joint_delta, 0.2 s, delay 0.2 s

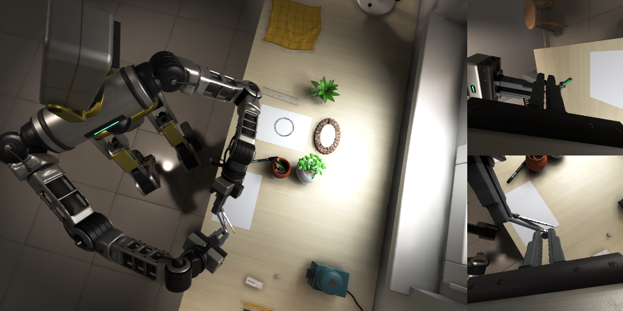R joints 76 -6 -48 51 -102 89 -68, 528 123 943, -9 58 -81, 90 39 18, 12. L joints 27 45 -13 122 -103 72 -119, 453 146 942, 45 -69 -56, -8 59 -80, 5. Torso joints 326. Camera 481 195 1803, -17 9 -98, 50 86 0

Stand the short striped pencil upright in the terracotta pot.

R500500500500500500500489 L425558614558573514531495
